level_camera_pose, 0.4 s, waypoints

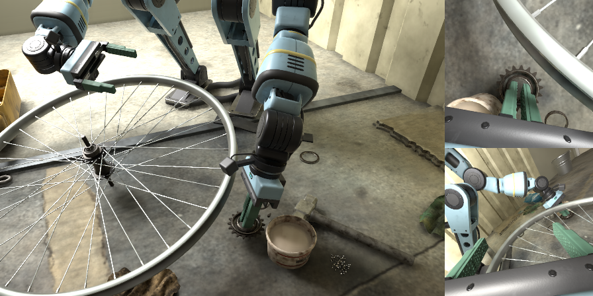R -237 362 788, 96 7 -26, -27 32 -91, 110. L 52 572 516, -25 95 -17, -19 13 97, 8. Camera 619, 0 60 80, 100 0 0
R441591447596507474473532409110 L513643379475595483481513597008

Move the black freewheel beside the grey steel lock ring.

L524638393479595478462513592013
